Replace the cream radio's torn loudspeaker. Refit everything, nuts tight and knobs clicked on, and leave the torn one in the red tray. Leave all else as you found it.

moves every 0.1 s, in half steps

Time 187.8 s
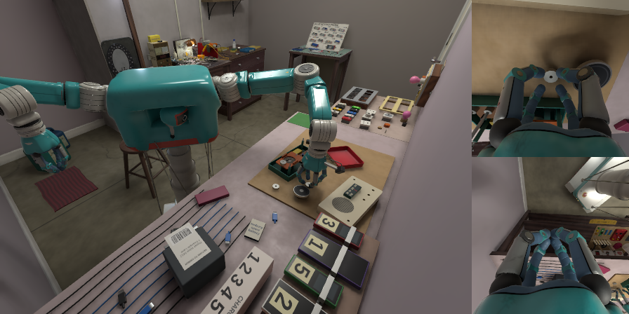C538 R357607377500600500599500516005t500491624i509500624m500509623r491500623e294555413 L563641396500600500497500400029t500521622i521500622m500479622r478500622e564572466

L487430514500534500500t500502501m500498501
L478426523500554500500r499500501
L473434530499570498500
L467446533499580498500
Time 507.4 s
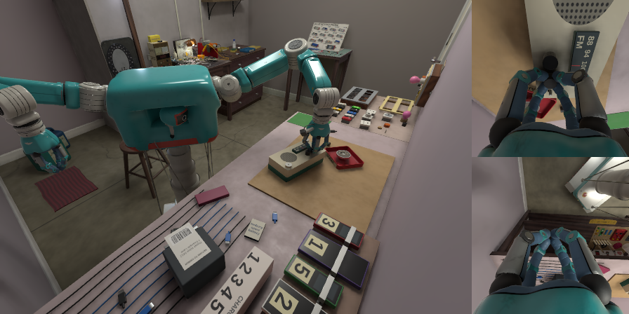C538 R356607378500600500599500516005t500491624i509500624m500509623r491500623e294555413 L574631430500600500402500517011t500513621i513500621m500488621r488500621e560557498

L501526502i464502467m501538464r536502468
L502526504t500473479m500538465r537500466
hold
hold
L502524504
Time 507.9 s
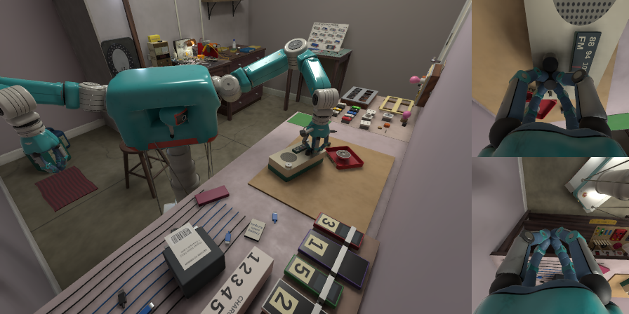C538 R356607378500600500599500516005t500491624i509500624m500509623r491500623e294555413 L574631430501600500402501517011t500513621i513500620m500488621r488500621e560557498

L502512504
L502498504
L502490504
L502484504
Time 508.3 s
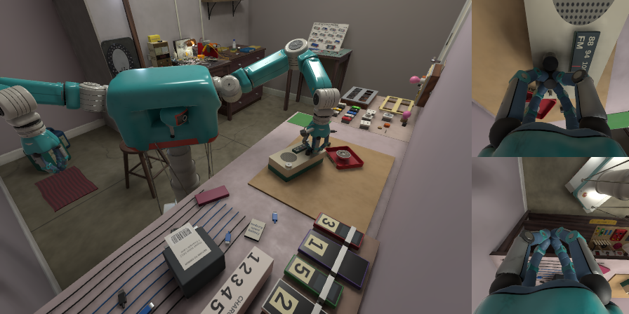C538 R357607377500600500599500516005t500491624i509500624m500509623r491500623e294555413 L574631430500600501402500517012t500513621i513500620m500488621r488500621e560557498

L501484502
hold
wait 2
Li464500468m500538464r538500464
hold
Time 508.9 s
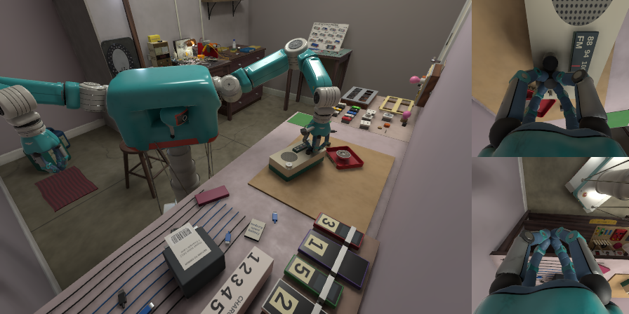C538 R357607377500600500599500516005t500491624i509500624m500509623r491500623e294555413 L574630430500600501402500517012t500513621i513500621m500488621r487500621e560556498

hold
L499502503
L499510503
L498510501t500473480i464500469m500538465r537500465
L497506499
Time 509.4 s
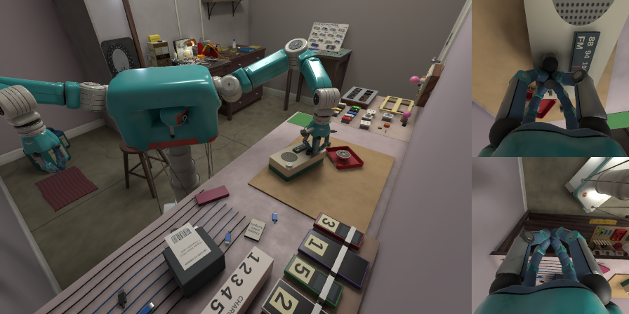C538 R357607378500600500599500516005t500491624i509500624m500509623r491500623e294555413 L574631430500600501402500517012t500513621i513500621m500488621r488500621e560556498

hold
hold
L497504499t500485492i479500488m500522486r522500486
L497502499t500500499i499500500m500501500r501500500
L497500499t500501500i501500500m500499500r499500500
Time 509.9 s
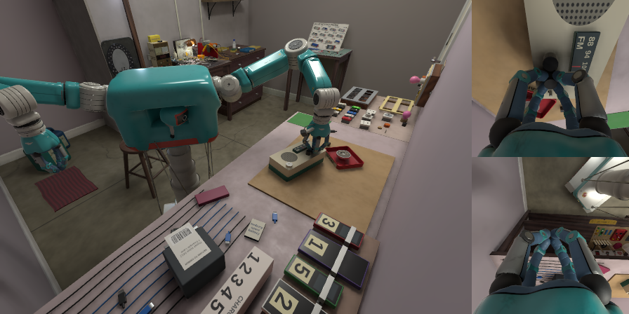C538 R357607378500600500599500516005t500491624i509500624m500509623r491500623e294555413 L574631430500600501402500517013t500514622i514500621m500487622r486500622e560557498

Lt500502500i502500500m500498500r498500500
L498500501t500503499i503500499m500498499r498500499
L498500501t500506500i505500500m500494500r494500500
Lt500506501i506500501m500492500r493500500
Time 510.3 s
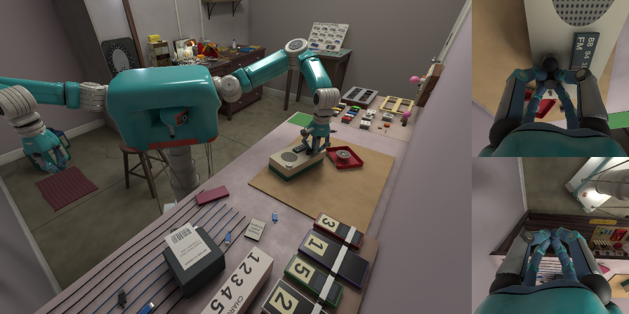C538 R357607377500600500599500516005t500491624i509500624m500509623r491500623e294555413 L574631430500600501402500517021t500518621i517500621m500483622r483500622e560557498

Li505500502m500493501r494500501
Lt500502501i504500502m500496501
L500494500t500501501
L500486500t500501501
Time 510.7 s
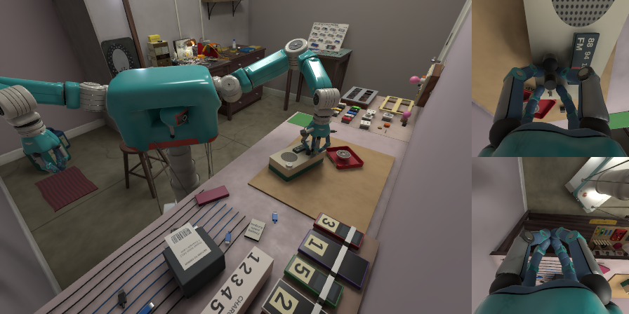C538 R357607377500600500599500516005t500491624i509500624m500509623r491500623e294555413 L574631430500600501402500517032t500522623i522500623m500477623r477500623e560557498

L502478504
L508470511500492500500
L519466524500482500500
L537474544500466500500
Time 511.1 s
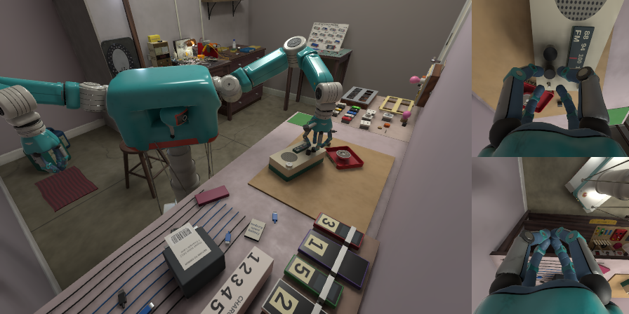C538 R357607377500600500599500516005t500491624i509500624m500509623r491500623e294555413 L576625432500600501401500511032t500523623i523500623m500477623r477500623e558554500

L552486561500452500500
L562502571500444500500e481480528
L564516575500444500500
L562530571500444500500
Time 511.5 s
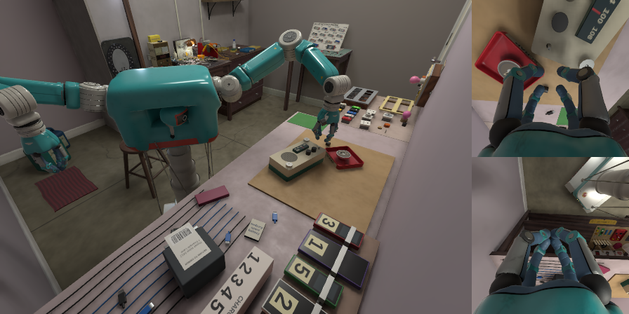C538 R357607377500600500599500516005t500491624i509500624m500509623r491500623e294555413 L588626447499600500404499473032t500523623i523500623m500477623r477500623e554549506

L558540569502446499500
L554542564502452499500
L547536555499458498500
L531524538499470498500
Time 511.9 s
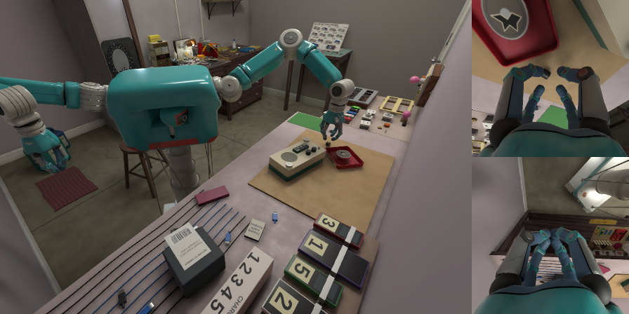C538 R357607377500600500599500516005t500491624i509500624m500509623r491500623e294555413 L600634460500600500420500440032t500523623i523500623m500477623r477500623e554549506

L516514521502484499500
L506506508
L501500502500500500500
hold
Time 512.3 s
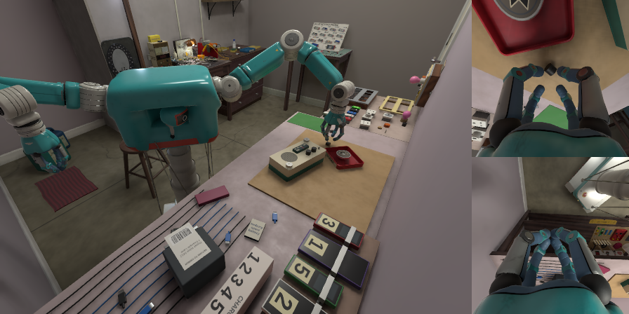C538 R357607377500600500599500516005t500491624i509500624m500509623r491500623e294555413 L602637463500600501425500434032t500523623i523500623m500477623r477500623e555550506

hold
L500498500
hold
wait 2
L501510502500498500500
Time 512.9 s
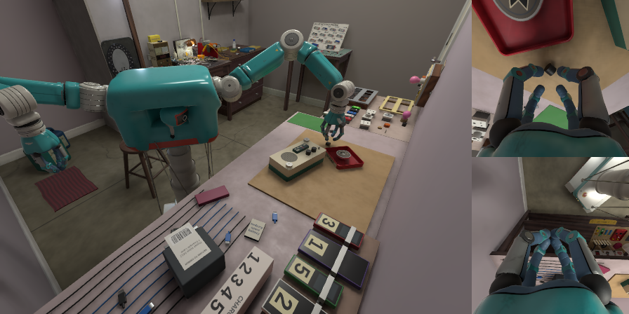C538 R357607377500600500599500516005t500491624i509500624m500509623r491500623e294555413 L602637463500600500424500435032t500523623i523500623m500477623r477500623e555550506

L501524502
L501534502498498501500
L499538503
L499530503
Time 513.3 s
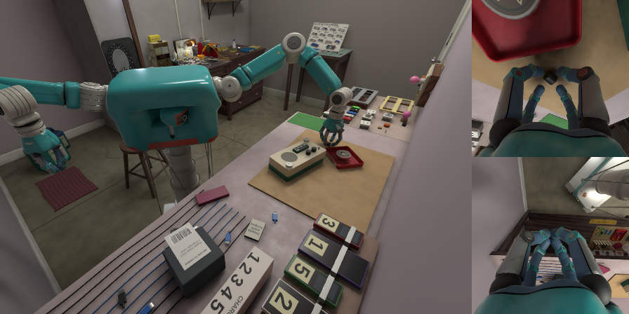C538 R357607377500600500599500516005t500491624i509500624m500509623r491500623e294555413 L602645463499600500425499434032t500523623i523500623m500477623r477500623e556552504

L501518502
hold
hold
hold
Lt500491500i492500500m500508500r507500500
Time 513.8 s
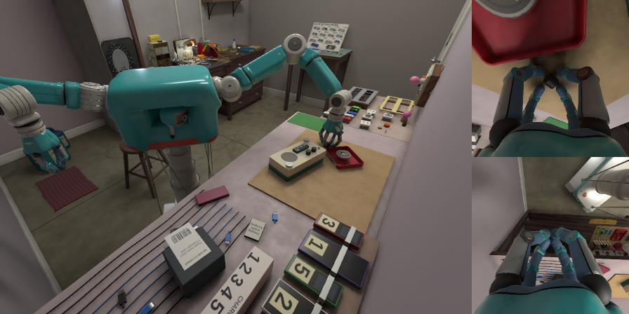C538 R357607377500600500599500516005t500491624i509500624m500509623r491500623e294555413 L602646463500600500425500434032t500523623i523500623m500477623r477500623e557553503

Lt500497499i497500499m500502499r501500499
Lt500493497i490500496m500509497r509500497
Lt500495500i495500500m500505500r504500500
Lt500497501i498500501m500502501r502500501
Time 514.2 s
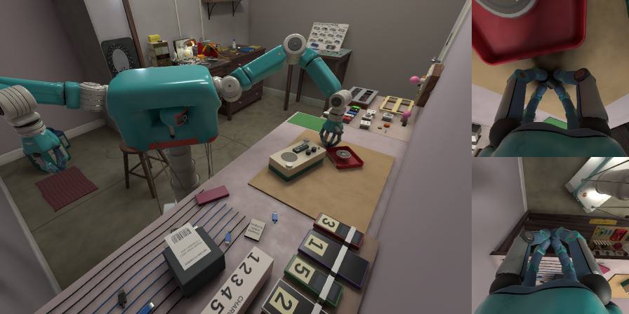C538 R357607377500600500599500516005t500491624i509500624m500509623r491500623e294555413 L602646463500600500425500434018t500515622i515500621m500484622r484500621e557553503

Lt500498502i499500502m500502502r501500502
Lt500503500i497500501m500504501r503500501
Lm500504500r504500500
Lt500494497i495500497m500505497r505500497
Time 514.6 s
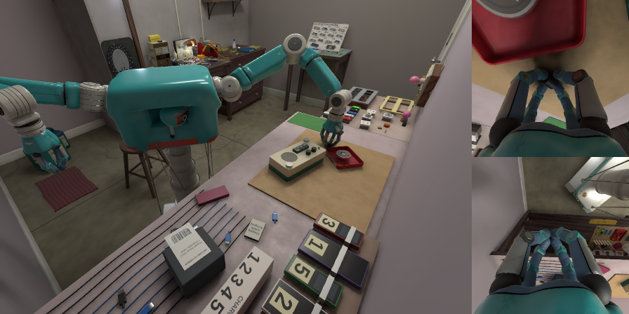C538 R357607377500600500599500516005t500491624i509500624m500509623r491500623e294555413 L602646463500600500425500434017t500517623i514500624m500486624r486500623e557553503

Lt500488495i488500492m500512492r511500493
Lt500486494i484500490m500516490r514500491
Lt500490496i488500493m500513493r510500495
L498494501m500512494r508500496
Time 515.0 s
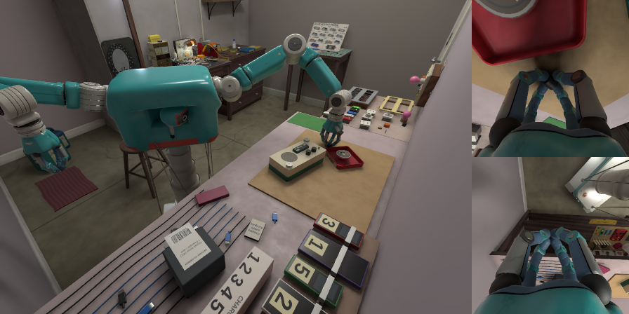C538 R357607377500600500599500516005t500491624i509500624m500509623r491500623e294555413 L602646463500600500425500434013t500514623i512500622m500487622r488500621e557553503

L498486501
L498470496499496498500t500490495
L496456488500492500500
L491450469500482500500
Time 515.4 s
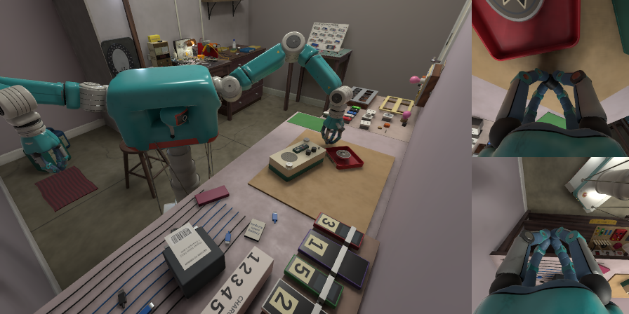C538 R357607377500600500599500516005t500491624i509500624m500509623r491500623e294555413 L602641462500600500427500431013t500514623i512500622m500487622r488500621e556551505

L483450446500468500500
L477450431500458500500
L475450421500454500500
L474454416500452500500
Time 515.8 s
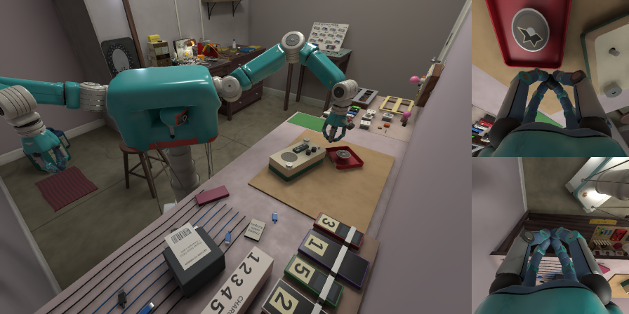C538 R357607377500600500599500516005t500491624i509500624m500509623r491500623e294555413 L597630448500600500449500414013t500514623i512500622m500487622r488500621e557551502

L474460412500448500500i489499494r508499496
L473474410498448501500
L472492411498446501500t500489494i489499494r508499496
L472514411500448500500i489499494r508499496
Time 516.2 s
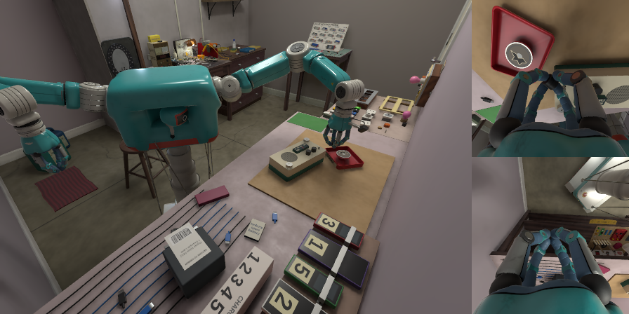C538 R357607377500600500599500516005t500491624i509500624m500509623r491500623e294555413 L592625428500600500485500401013t500514623i512500622m500487622r488500621e562560494

L474532415500450500500i489499494r508499496
L474544419498452501500i489498494r508498496e518558434
L475550421498452501500i489498494m501512494r508498496
L476552429500458500500i489498494m501512494r508498496
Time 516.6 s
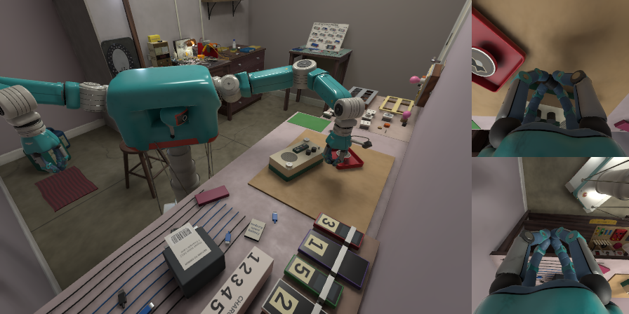C538 R357607377500600500599500516005t500491624i509500624m500509623r491500623e294555413 L586634410500600500521500402013t500513623i512500622m500487622r488500621e566574480

L480556440500464500500i489498494m501512494r508498496
L486548460500474500500i489498494m501512494r508498496
L492536480500486500500i489498494m501512494r508498496
L496524493i489498494m501512494r508498496
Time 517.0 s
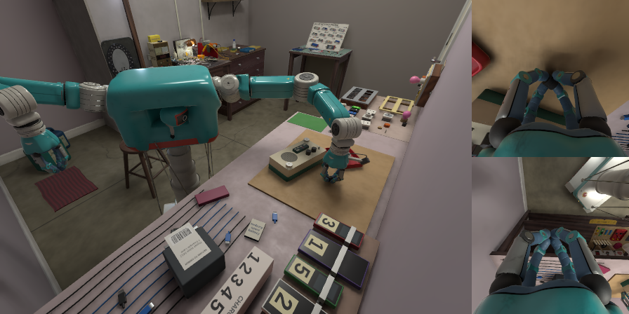C538 R357607377500600500599500516005t500491624i509500624m500509623r491500623e294555413 L583645401500600500540500408013t500513623i512500622m500487622r488500621e566582470

L500514500t500489494i489498494m501512494r508498496
L501504502i489498494m501512494r508498496
Lt500488494i488497494m501513494r508497496
Lt500487493i486497493m501515493r510497495
Lt500486492i485497492m501517491r512497494
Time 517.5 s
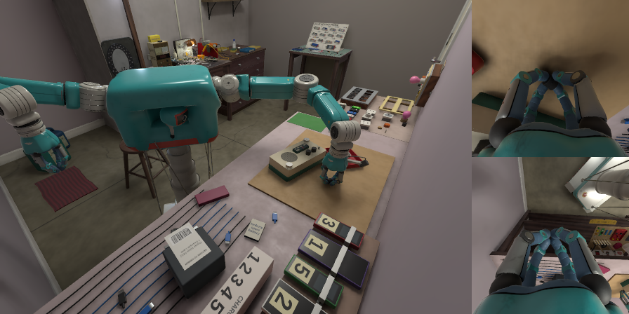C538 R357607377500600500599500516005t500491624i509500624m500509623r491500623e294555413 L583646400500600500541500409013t500513623i512500622m500486622r488500621e566583470

Lt500485491i484497491m501518490r513497493
Lt500492496i492498496m501509496r506498497
Lt500500501i499500500m500500501r499500500
Lt500502500i501500500m500498500r498500500
L501502502500500500500t500503500i503500500m500497500r497500500
Lt500504500i504500500m500496500r496500500
Lt500508500i508500500m500492500r492500501
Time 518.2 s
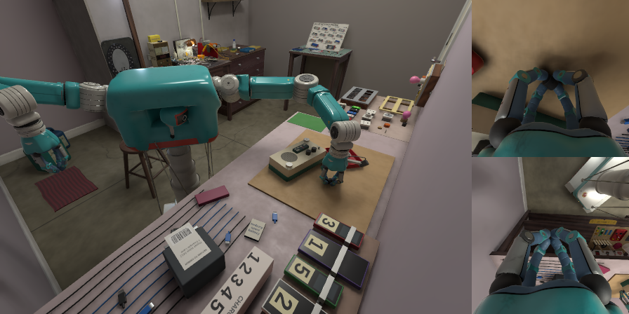C538 R357607377500600500599500516005t500491624i509500624m500509623r491500623e294555413 L583647400500600500541500409017t500515622i515500622m500484622r485500621e566583470

Lt500509500i510500500m500491500
Lt500509501i510500501m500490501r494500501
Lt500507501i508500501m500492501
Lt500505501i507500501r497500501
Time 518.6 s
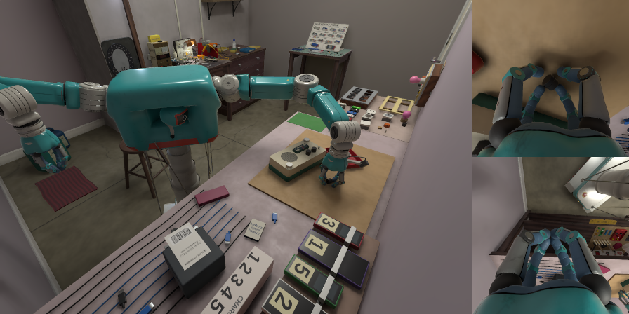C538 R357607377500600500599500516005t500491624i509500624m500509623r491500623e294555413 L583647400500600500541500409034t500524623i523500622m500476622r478500622e566583470

Lt500498499i497500499m500503499r504500499
Lt500491497i487500496m500513496r512500496
Lt500485494i480500492m500520492r519500491
hold
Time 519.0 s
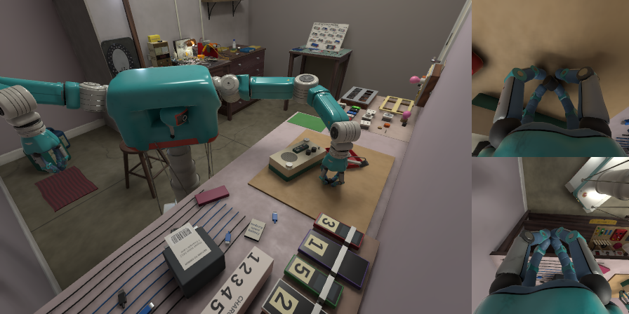C538 R357607377500600500599500516005t500491624i509500624m500509623r491500623e294555413 L583647400500600500541500409018t500517620i515500619m500485619r488500619e566583470

Lt500506503i509500504m500491504r489500504
L499492503t500510505i512500506m500487506r485500506
L501486502t500511505i513500506m500486506r484500506
L500478500t500505502i508500503m500494502r493500502
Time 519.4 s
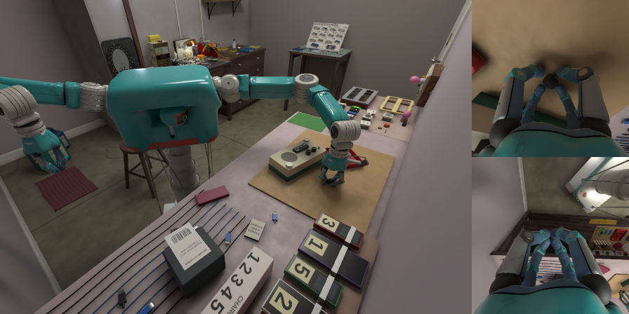C538 R357607377500600500599500516005t500491624i509500624m500509623r491500623e294555413 L583646400500600500541500409034t500524624i523500624m500476624r477500623e566583470

L500470500t500500499i502500500m500500499r499500500
L500468500t500498499i498500499m500502499r502500499
L500472500
L500478500i498500499m500501500
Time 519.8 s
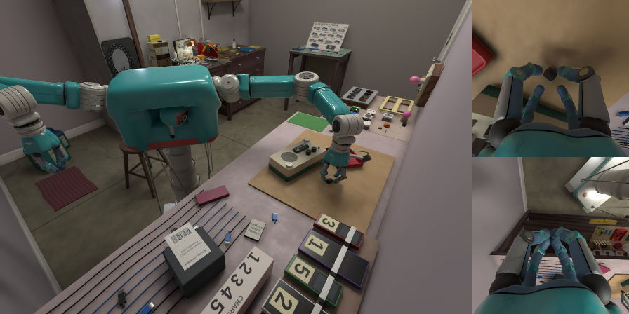C538 R357607377500600500599500516005t500491624i509500624m500509623r491500623e294555413 L583640400500600500541500409034t500524623i525500624m500476623r476500623e566581470

L500486500r501500500
hold
hold
hold
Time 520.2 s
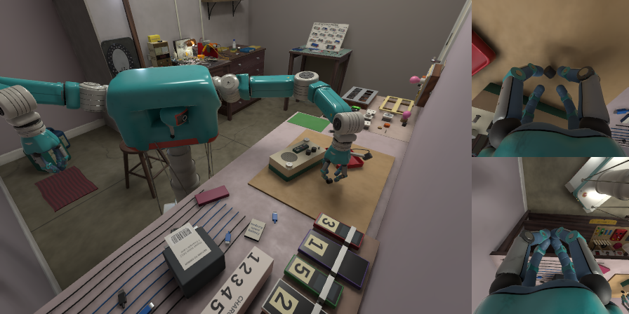C538 R357607377500600500599500516005t500491624i509500624m500509623r491500623e294555413 L583639400500600500541500409033t500524623i523500623m500477623r477500623e566581470

L499498503497500504500t500499500i498500500m500502500r502500500
L502498504496502509500t500495499i493500498m500507498r507500498
L505500504493502517500t500497500i497500500m500503500r504500500
L502502504490502523500t500498500i496500499m500504499r504500499
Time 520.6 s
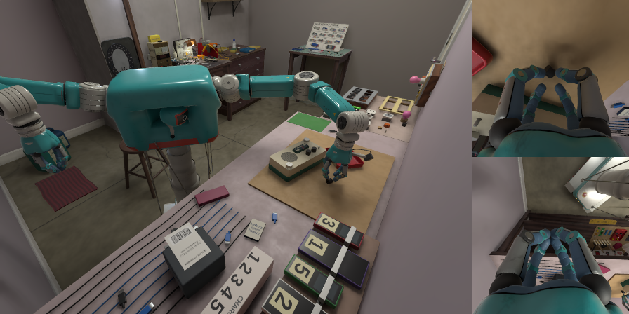C538 R357607377500600500599500516005t500491624i509500624m500509623r491500623e294555413 L583639400491599496540500408026t500520623i519500623m500481623r481500623e566581471

L503502505487504527500t500494498i491500497m500509497r509500497
L505502504486504530500t500499499i498500499m500502499r502500499
L505504504488504529500t500495498i494500497m500506497r507500497
L504506503491502525500t500502501i505500502m500495502r495500502
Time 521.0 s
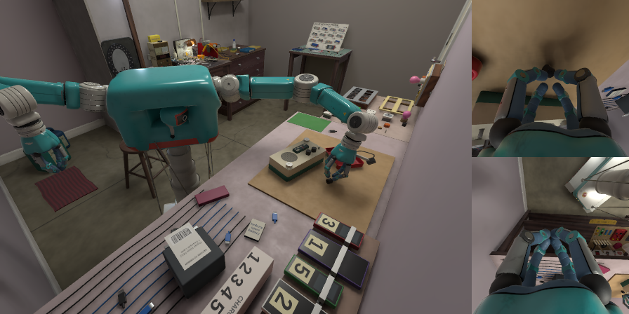C538 R357607377500600500599500516005t500491624i509500624m500509623r491500623e294555413 L584640401470594487537499407016t500516621i514500620m500486620r487500621e567584472

L502510504495502516500
L500512504497502508500t500503502
L499512503497500504500
L500510500
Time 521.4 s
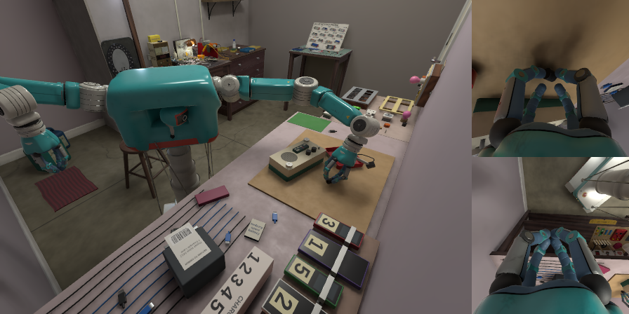C538 R357607377500600500599500516005t500491624i509500624m500509623r491500623e294555413 L583643401464592485536500407024t500519623i519500623m500481623r481500623e567586471

L500508500500500500500
L500506500
hold
hold
L499496503
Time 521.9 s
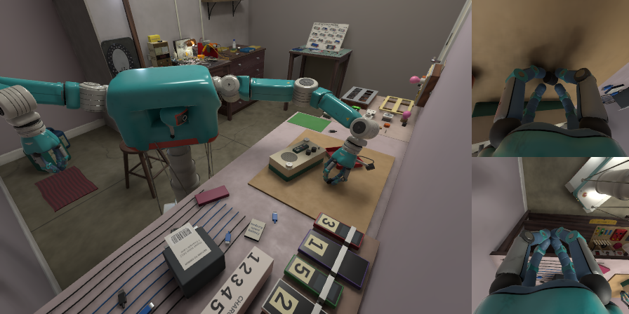C538 R357607377500600500599500516005t500491624i509500624m500509623r491500623e294555413 L584645401464592486536500407025t500519623i519500623m500481623r481500623e566587471

hold
Lt500495500m500503500
hold
Lt500495500
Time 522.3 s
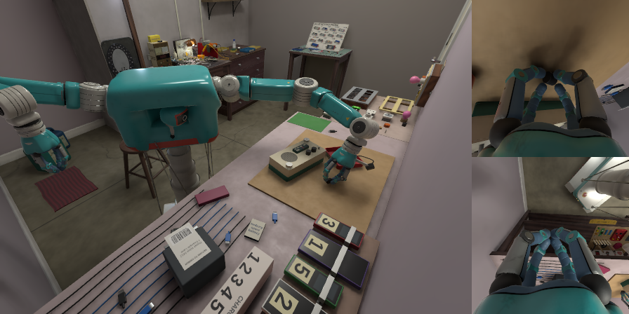C538 R357607377500600500599500516005t500491624i509500624m500509623r491500623e294555413 L583645401464592486536500407019t500515623i519500623m500483623r481500623e566587471

Lm500503500
Lm500503500
Lm500503500
Lt500499499m500503500
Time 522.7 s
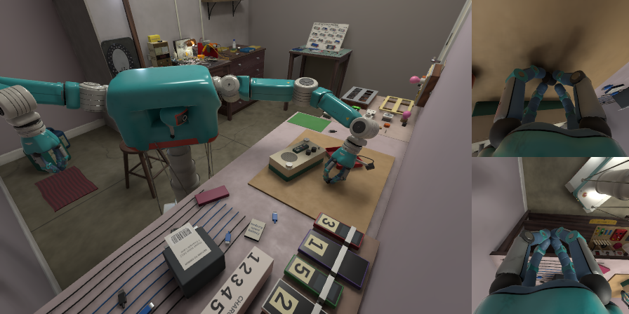C538 R357607377500600500599500516005t500491624i509500624m500509623r491500623e294555413 L583645401464592486536500407016t500514624i519500623m500485623r481500623e566587471

Lt500498499m500503500
hold
Lt500497499m500504499
Lm500505498
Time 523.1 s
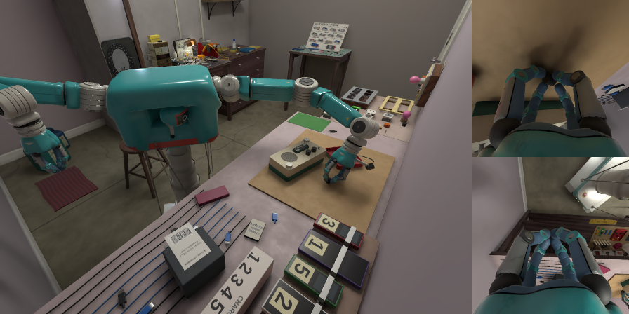C538 R357607377500600500599500516005t500491624i509500624m500509623r491500623e294555413 L583644401464592486536500407014t500513623i519500623m500485624r481500623e566587471

Lm500506498
Lm500506497
hold
L500498500502500495500
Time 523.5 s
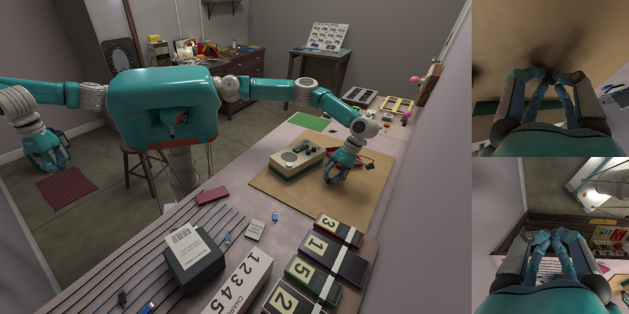C538 R357607377500600500599500516005t500491624i509500624m500509623r491500623e294555413 L583645401464592486536500407014t500514623i519500623m500486623r481500623e566587471

L497496499503500489500
L495494498506500481500
L492492497509500475500
L490492498512500471500
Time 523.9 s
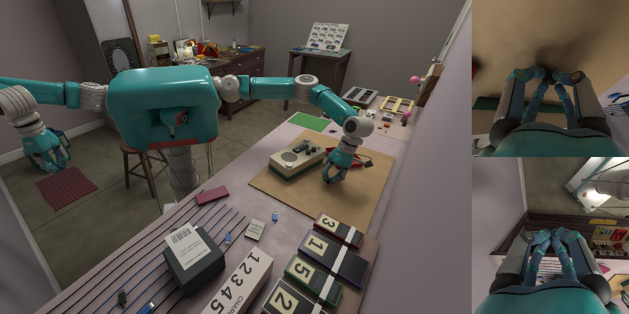C538 R357607377500600500599500516005t500491624i509500624m500509623r491500623e294555413 L583644401479597491536500407014t500514623i519500623m500486623r481500623e567584472

L490494498513500468500
L490496498513500468500
L490496498513500468500
L490496498512500467500
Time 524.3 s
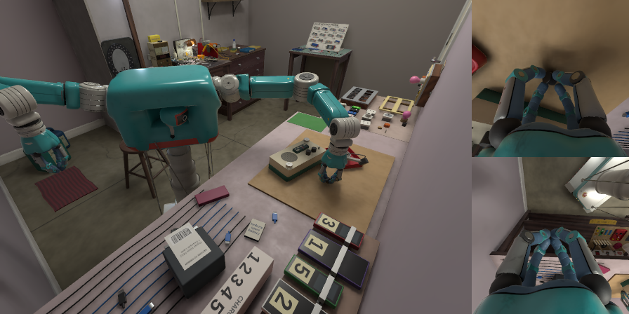C538 R357607377500600500599500516005t500491624i509500624m500509623r491500623e294555413 L581644400503600501536500407014t500514623i519500623m500486623r481500623e566582471

L489496497512500467500
L490498498513500468500
L492498497513500468500
L492500497511500469500
